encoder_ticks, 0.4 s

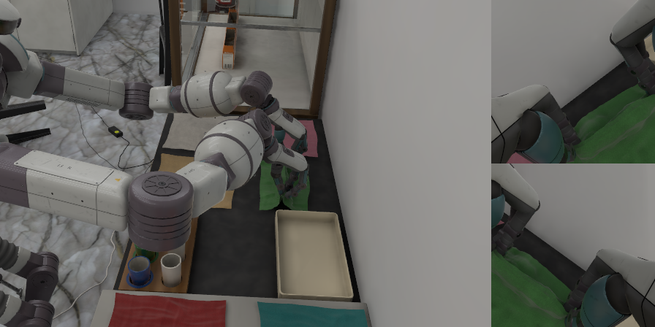R joints 119 33 -97 91 51 -71 78, 880 -84 62, 1 0 -100, 99 -17 1, 0, tips 19 45 154, 30 60 154, 6 61 154. L joints 88 22 -43 79 41 -76 16, 930 79 59, 0 0 -100, -94 34 0, 0, tips 13 -54 151, 27 -65 155, 6 -71 152. Torso joints 385. Base. Camera 483 -1104 927, 21 79 -58, 97 -22 5
3398,2420,947,3085,2631,1244,2930,0,19,45,154,30,60,154,6,61,154,3045,2296,1558,2949,2512,1186,2228,0,13,-54,151,27,-65,155,6,-71,152,385,0,0,2048

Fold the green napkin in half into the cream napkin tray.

3401,2421,950,3087,2634,1240,2928,0,25,75,142,28,43,147,7,52,149,3050,2296,1560,2951,2511,1178,2233,0,24,-76,142,29,-43,147,6,-68,151,385,0,0,2048
